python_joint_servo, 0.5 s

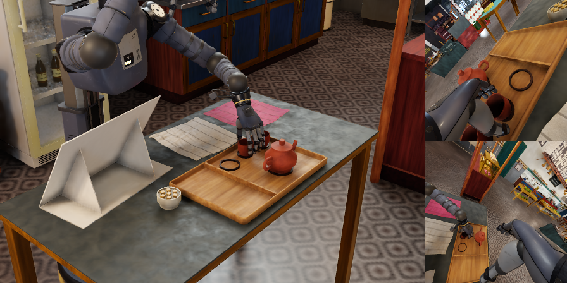R joints 110 42 -48 98 103 -103 21, 430 -156 1351, 3 3 -100, 70 71 5, 96, tips 15 -12 123, 21 106 124, 4 106 125, -13 107 122, -28 104 102. L joints 46 31 -60 101 44 -63 17, 535 49 845, 0 0 -100, -74 67 0, 75, tips 15 -2 124, 21 -92 125, 4 -92 125, -13 -92 122, -28 -93 107. Torso joints 699. Base. Camera 1082 -1489 1710, -36 81 -46, 92 40 0
right.servo_j([1.921, 0.729, -0.833, 1.712, 1.801, -1.804, 0.371])
right.gripper.move(0.096)
right.move_thumb(0.015, -0.012, 0.123)
right.move_index(0.021, 0.106, 0.124)
right.move_middle(0.004, 0.106, 0.125)
right.move_ring(-0.013, 0.107, 0.122)
right.move_little(-0.028, 0.104, 0.102)
left.servo_j([0.799, 0.542, -1.051, 1.765, 0.768, -1.102, 0.290])
left.gripper.move(0.075)
left.move_thumb(0.015, -0.002, 0.124)
left.move_index(0.021, -0.092, 0.125)
left.move_middle(0.004, -0.092, 0.125)
left.move_ring(-0.013, -0.092, 0.122)
left.move_little(-0.028, -0.093, 0.107)
torso.move(0.699)
base.move(0.000, 0.000, 0.000)

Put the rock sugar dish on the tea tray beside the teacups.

right.servo_j([1.914, 0.734, -0.838, 1.734, 1.792, -1.797, 0.394])
right.gripper.move(0.086)
right.move_thumb(0.015, -0.003, 0.125)
right.move_index(0.021, 0.101, 0.126)
right.move_middle(0.004, 0.103, 0.125)
right.move_ring(-0.013, 0.104, 0.122)
right.move_little(-0.028, 0.102, 0.103)
left.servo_j([0.875, 0.558, -1.035, 1.827, 0.830, -1.187, 0.322])
left.gripper.move(0.076)
left.move_thumb(0.015, -0.001, 0.124)
left.move_ring(-0.013, -0.093, 0.122)
left.move_little(-0.028, -0.094, 0.107)
